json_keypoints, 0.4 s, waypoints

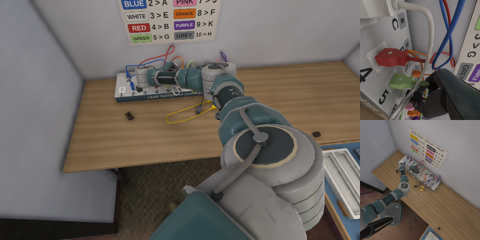R 559 -494 94, -46 -62 -63, 75 -65 9, 4, tips 13 35 124, 17 62 126, 7 46 63, -10 44 55, -22 42 51. Base. Head -45 57. Camera 103 -54 696, 38 -38 -84, -71 -71 0
{"arm": {"points": [614.3, -418.8, 169.3, 549.7, -485.9, 92.7, 567.6, -501.3, 94.9], "thumb": [13.5, 35.1, 124.4], "index": [16.5, 61.9, 125.9], "middle": [6.5, 45.6, 62.7], "ring": [-10.2, 43.5, 55.2], "little": [-22.0, 41.7, 50.7]}, "base": [0.0, 0.0, 0.000], "head": [-0.783, 1.001]}

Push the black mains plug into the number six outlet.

{"arm": {"points": [615.2, -416.3, 164.8, 552.0, -484.6, 88.4, 567.0, -497.7, 90.2], "thumb": [16.6, 51.1, 119.4], "index": [18.5, 45.9, 119.9], "middle": [6.5, 45.6, 62.8], "ring": [-10.5, 43.3, 55.4], "little": [-22.2, 41.5, 51.2]}}
